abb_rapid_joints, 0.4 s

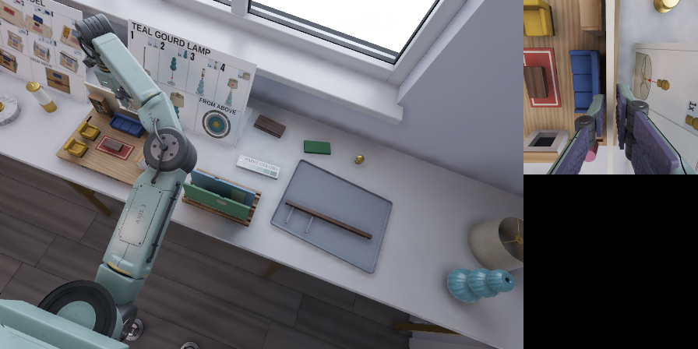R joints 5 106 -92 65 -75 95 -30, 779 302 132, 0 0 -100, 100 1 0, 12. Torso joints 578. Base. Camera 322 -220 911, 44 4 -90, 34 -93 12
MoveAbsJ [4.9,106.1,-91.6,65.2,-74.7,95.1,-29.6], vmax, fine, tool0;
g_MoveTo 12.0;
Set_torso [578.4];
Set_base [0.0,0.0,0.0];

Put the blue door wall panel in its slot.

MoveAbsJ [4.6,107.1,-91.0,64.2,-74.1,96.3,-30.0], vmax, fine, tool0;
Set_base [0.0,-0.1,0.0];
